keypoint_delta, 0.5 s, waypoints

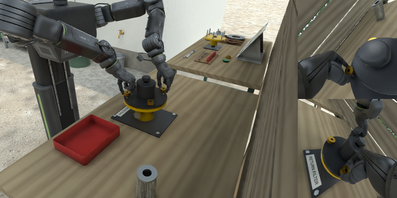R -74 431 773, -2 100 -1, 100 2 4, 11, tips 13 23 104, 14 56 105, 6 36 56, -8 34 50, -17 33 45. L 82 431 814, -1 100 1, -70 -2 72, 11, tips 13 -23 104, 12 -57 105, 6 -36 55, -8 -34 50, -18 -33 45. Base. Camera 572, 2 51 86, 100 -4 0

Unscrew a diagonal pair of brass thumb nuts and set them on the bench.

R499496498519501490486500515t500515496i502483495m500501497r499501498l500501498 L498497500504500478501499520t502485495i503515495m500500499r500499498l500499499 B500500500
